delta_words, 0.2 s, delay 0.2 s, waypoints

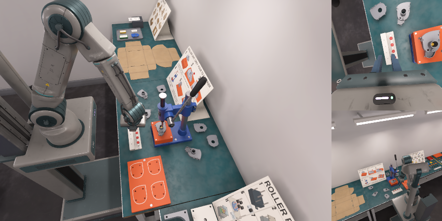R -150 740 500, -18 94 30, 98 15 10, 25. Camera 888, 2 77 64, 100 -2 0

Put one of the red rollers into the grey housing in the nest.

R left 2 down 21 near 31 tipaway 18 cw 5 tipleft 2 close 3
